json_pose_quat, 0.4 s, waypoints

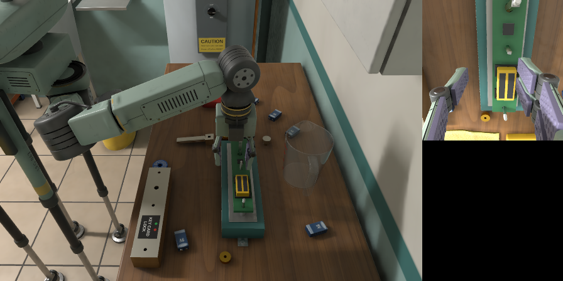R 719 -201 140, -1 0 -100, 100 8 -1, 60. Base. Camera 730 -742 702, -9 73 -68, 99 10 -2
{"arm": {"position": [0.719, -0.201, 0.140], "rotation": [0.003, -0.677, -0.736, 0.002], "gripper": 0.060}, "base": [0.000, 0.000, 0.000]}

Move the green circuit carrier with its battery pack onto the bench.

{"arm": {"position": [0.741, -0.191, 0.102], "rotation": [-0.002, -0.675, -0.738, 0.000]}}
